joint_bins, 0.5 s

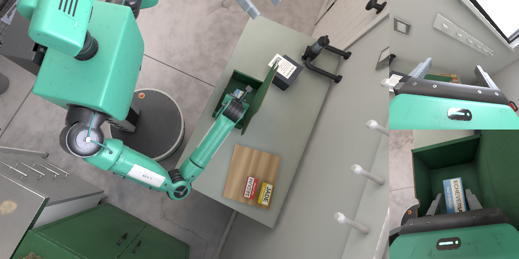R joints 49 15 -62 98 -123 71 -10, 564 101 47, 14 57 -81, 97 -25 0, 58. L joints 69 54 -24 131 69 -68 -124, 530 196 525, 79 -58 -19, -49 -78 39, 110. Torso joints 673. Base. Camera 433 -272 1046, -4 18 -98, 98 21 0

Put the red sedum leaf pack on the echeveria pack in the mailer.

131 128 134 135 131 138 131 135 128 128 128 128 128 128 128 255 128 128 128 128
